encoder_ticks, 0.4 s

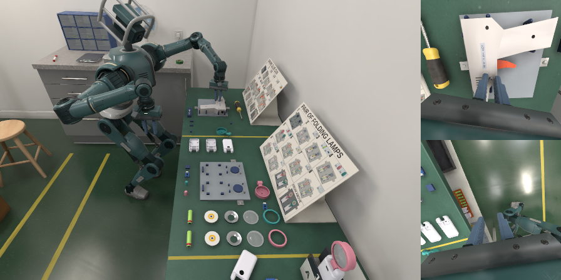R joints 122 90 -104 119 -81 105 109, 330 -409 120, 0 1 -100, -98 -19 -1, 29. L joints 113 21 -121 80 116 -73 139, 528 117 57, 0 0 -100, -100 0 0, 15. Torso joints 264. Base. Camera 761 -1130 695, -17 78 -61, 97 24 4
3433,3071,864,3399,1130,3241,3288,29,3330,2289,670,2961,3366,1215,3635,15,264,0,0,2048

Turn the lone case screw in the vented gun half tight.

3433,3071,864,3399,1130,3241,3288,29,3339,2284,655,2961,3379,1224,3630,0,264,0,0,2048
